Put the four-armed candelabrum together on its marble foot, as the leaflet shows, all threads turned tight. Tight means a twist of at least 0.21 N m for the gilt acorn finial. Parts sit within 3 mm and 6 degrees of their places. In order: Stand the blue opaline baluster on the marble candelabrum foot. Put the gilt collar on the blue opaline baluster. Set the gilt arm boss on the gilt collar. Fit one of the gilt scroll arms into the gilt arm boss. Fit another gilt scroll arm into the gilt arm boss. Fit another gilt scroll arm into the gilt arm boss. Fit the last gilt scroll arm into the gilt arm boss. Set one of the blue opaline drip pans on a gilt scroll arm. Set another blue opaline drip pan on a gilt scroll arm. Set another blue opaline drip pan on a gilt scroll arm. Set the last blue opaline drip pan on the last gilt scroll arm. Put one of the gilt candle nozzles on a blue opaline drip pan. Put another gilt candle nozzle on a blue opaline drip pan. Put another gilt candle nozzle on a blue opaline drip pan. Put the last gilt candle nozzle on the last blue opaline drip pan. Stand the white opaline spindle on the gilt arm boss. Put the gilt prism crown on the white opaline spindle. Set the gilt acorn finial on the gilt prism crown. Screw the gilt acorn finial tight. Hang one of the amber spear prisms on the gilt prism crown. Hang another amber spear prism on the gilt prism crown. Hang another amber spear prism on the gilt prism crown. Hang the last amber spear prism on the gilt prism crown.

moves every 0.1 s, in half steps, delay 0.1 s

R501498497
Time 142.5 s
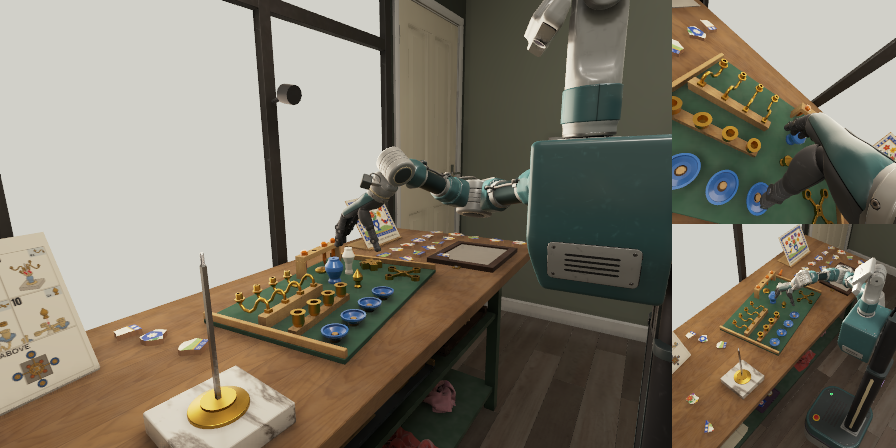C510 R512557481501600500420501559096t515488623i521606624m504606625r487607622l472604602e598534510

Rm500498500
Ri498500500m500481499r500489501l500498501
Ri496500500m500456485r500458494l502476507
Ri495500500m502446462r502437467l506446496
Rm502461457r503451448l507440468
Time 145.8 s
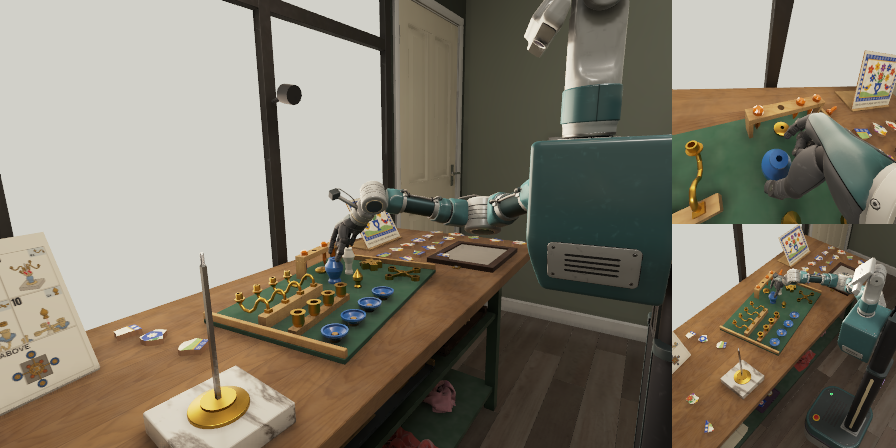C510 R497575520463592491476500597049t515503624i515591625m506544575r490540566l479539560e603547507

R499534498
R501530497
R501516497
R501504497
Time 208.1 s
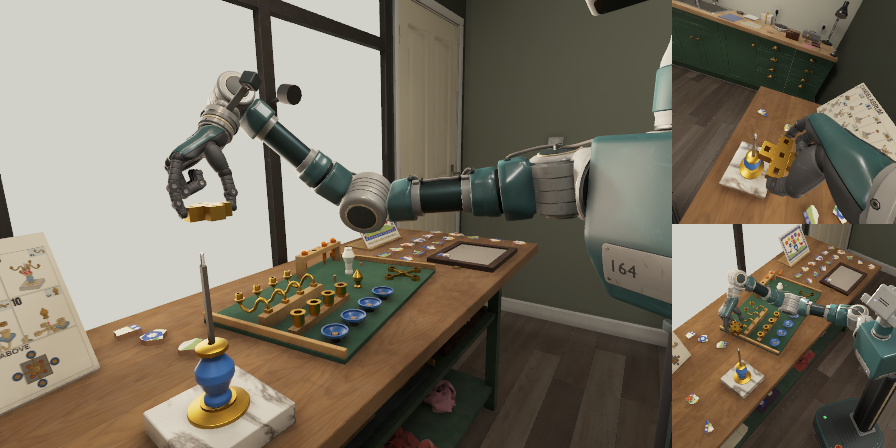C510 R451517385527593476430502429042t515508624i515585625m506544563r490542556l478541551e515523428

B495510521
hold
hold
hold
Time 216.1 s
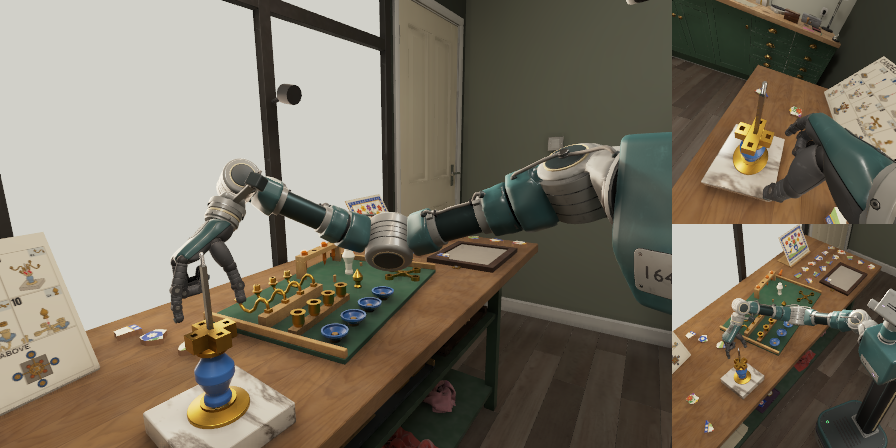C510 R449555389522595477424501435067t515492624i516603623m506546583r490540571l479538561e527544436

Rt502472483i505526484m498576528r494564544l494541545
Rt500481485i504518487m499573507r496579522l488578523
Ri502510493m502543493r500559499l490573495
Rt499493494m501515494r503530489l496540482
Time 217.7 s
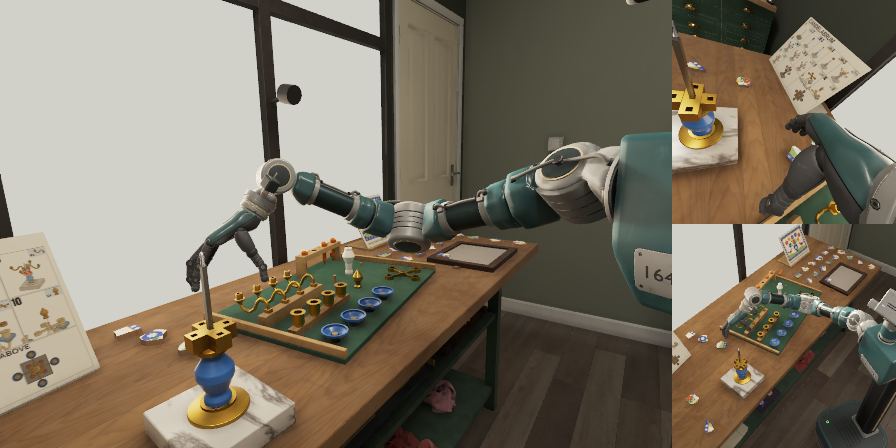C510 R448557422504598482402501482096t515485620i521607623m504610622r487613619l473607601e543540457

R502512564510538502500t500497500i500504499m500502500l499502498
R503514566512536501500i500503499
R502516564511536499500
R500516565511536499500t500499499
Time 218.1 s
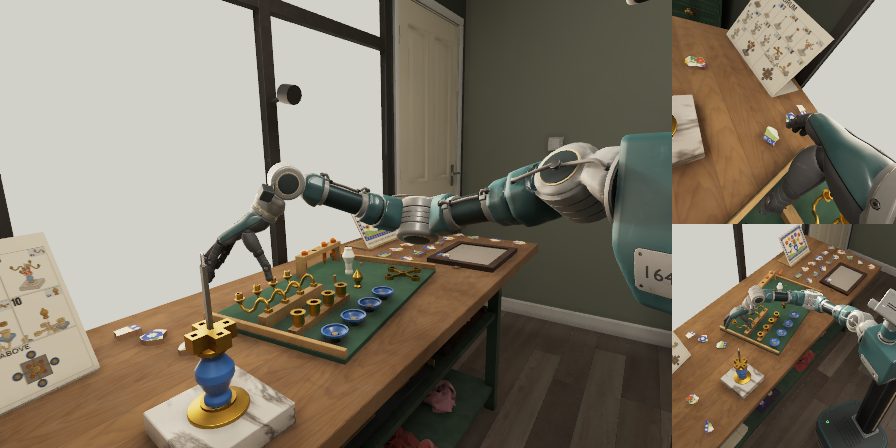C510 R448560437500599490401501510096t515482621i521611621m504612622r487613619l473606601e548537462

R500518565511538499500
R502520564511538499500l500502498
R501526563510536497500
R499532559510534497500
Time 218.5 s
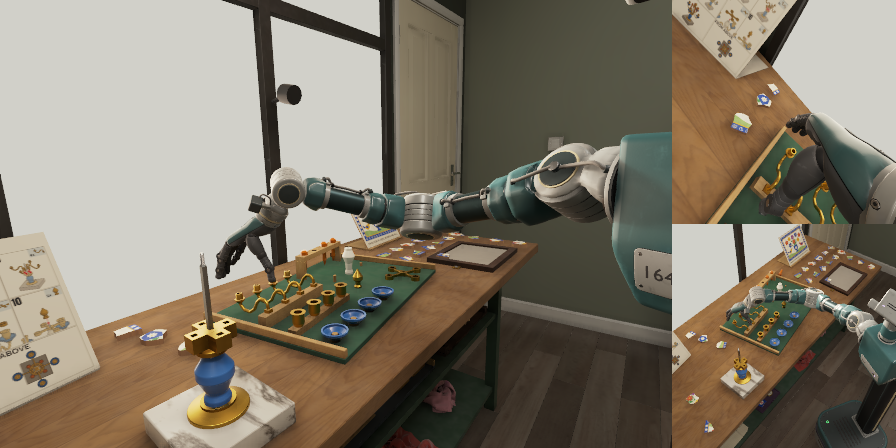C510 R448565451499600497407500537096t515482620i521612621m504612622r487613619l473605602e550537463

R501540545507526496500
R502542530505514497500l499502498
R503526514
R504508503501502502500
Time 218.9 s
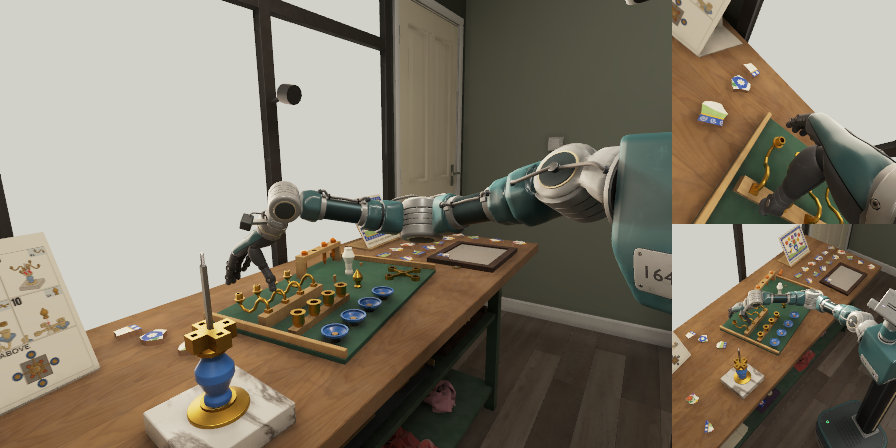C510 R448573459501600501413501549096t515482620i521612621m504612622r487613619l473604602e550538462

hold
hold
R501516497
R499534498
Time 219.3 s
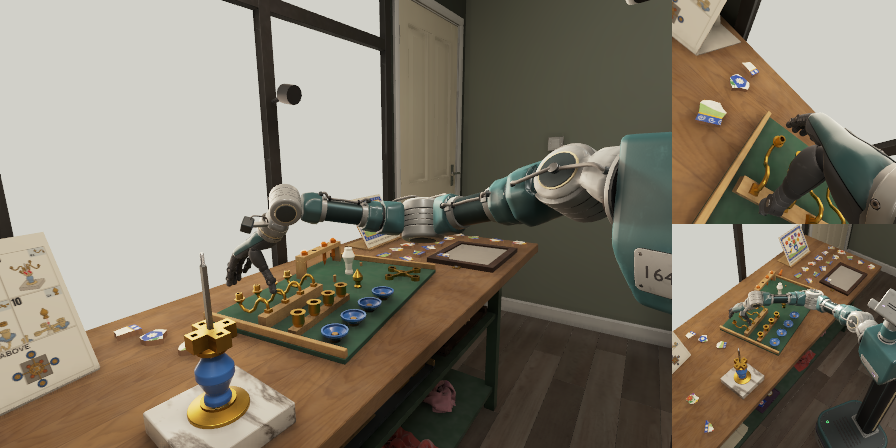C510 R448574459500600501413500549096t515482620i521612621m504612622r487613619l473604602e550539462

R502542499
R503536501500500500500
R504522498
hold
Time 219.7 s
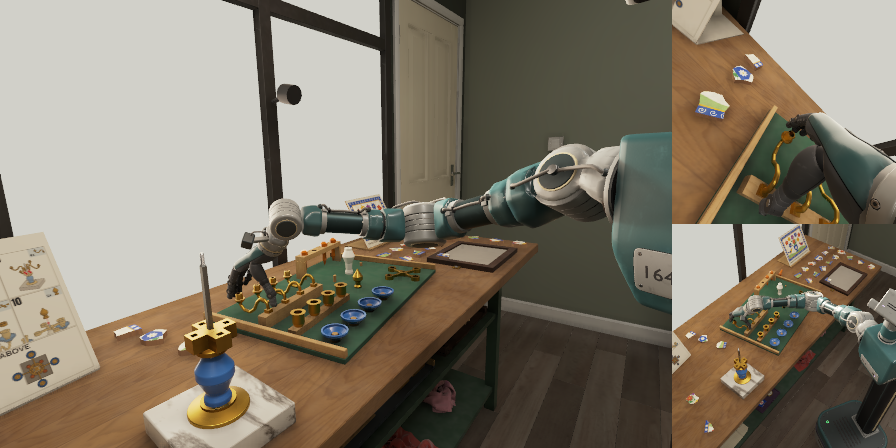C510 R447582459501600501413500549096t515482620i521612621m504612622r487613619l473604602e551542462

hold
hold
Rt500502501i500495502m500497501r500496502l499497502
Rt500507504i500490504m500491503r500491503l499495503
Rt500511505i500487504m500488503r500487502
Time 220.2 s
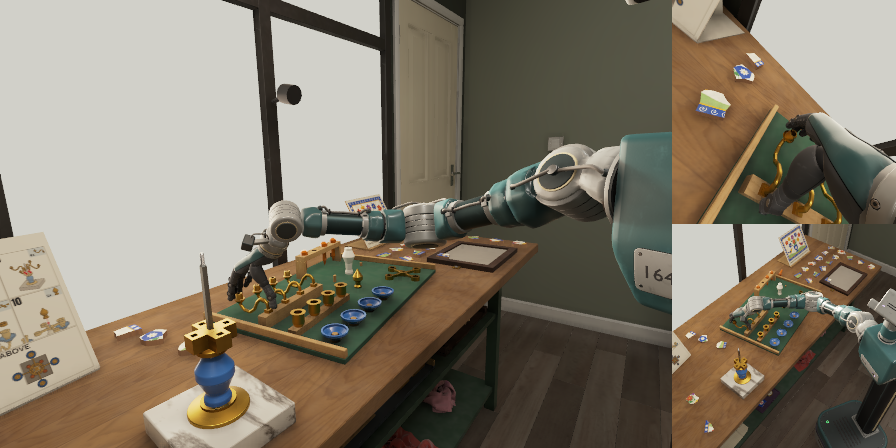C510 R447582459501600501413500549096t515484621i521607623m504608624r487608621l472601604e551542462

Rt500511503m500490501r500490501l500497501
Rt500501500i500503499m500503499r500500501l500502499
Rt500506501i500501500m500503500r500503500
Rt500512502i499496501m500500501
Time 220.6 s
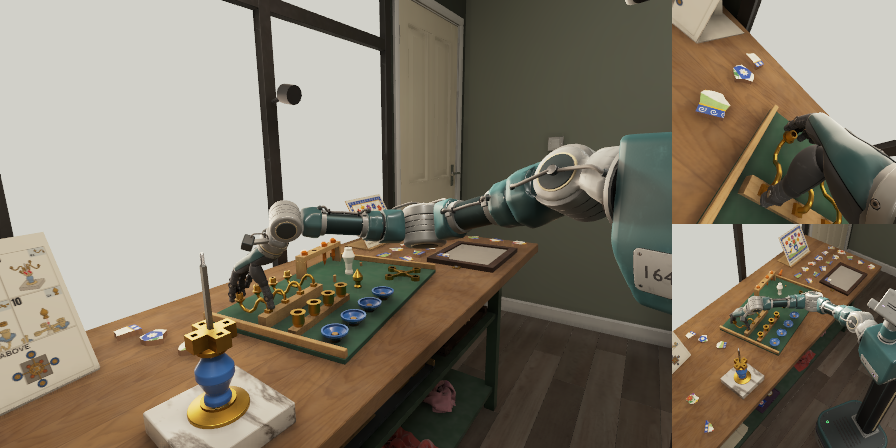C510 R447582459501600501413500549096t515490623i521605624m504606624r487602622l472601604e551542462

Rt500513503i499493502m500497501
Rt500515503i499490503m500492501r500499500
Rt500518504i499486504m501490501r500494500l500495502
Rt500519503r500493500l500495503
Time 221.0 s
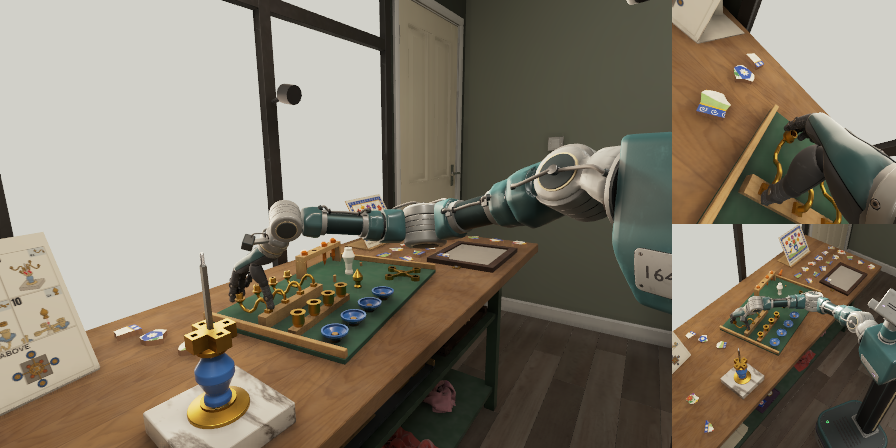C510 R447582459501600501413500549096t515491624i521603625m503604625r487600621l472600605e551542462

hold
Ri499488502
hold
R505496497505500504500
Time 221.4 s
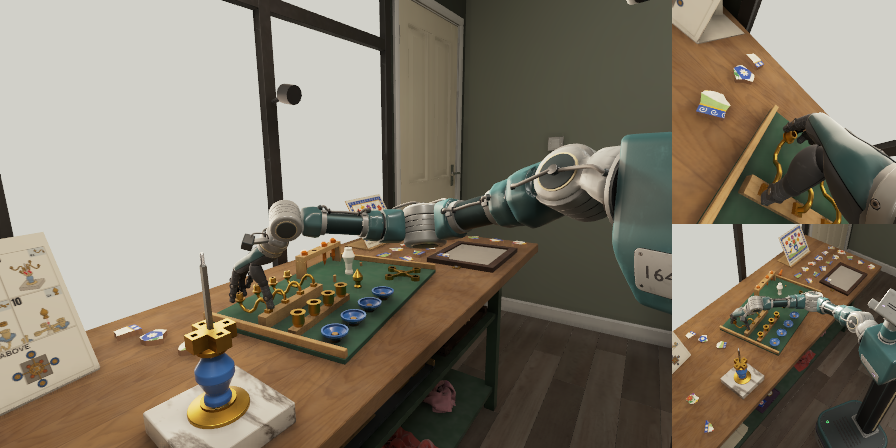C510 R447582459501600501413500549096t515491624i522602625m503604625r487596621l472597606e551542462

R507492496507498510500
R507492496506498508500
R505492497
R501488497
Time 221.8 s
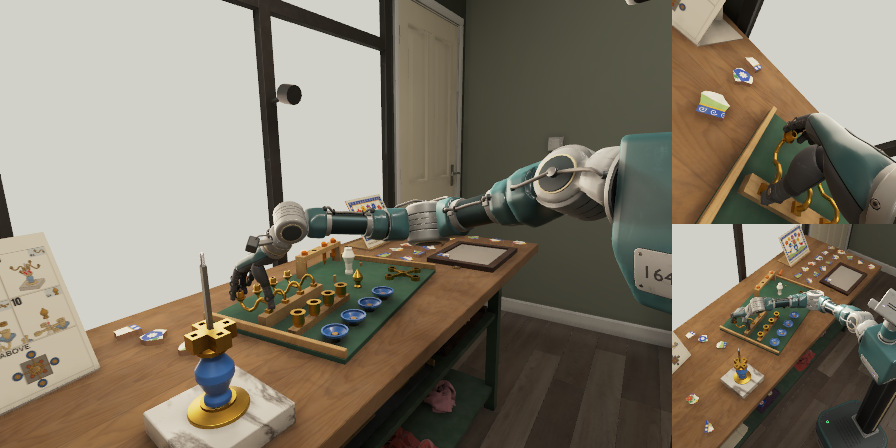C510 R448581459497600505412495548096t515491624i522602625m503604625r487596621l472597606e553541463

R502482499
R504478498
R504476498
R504482498
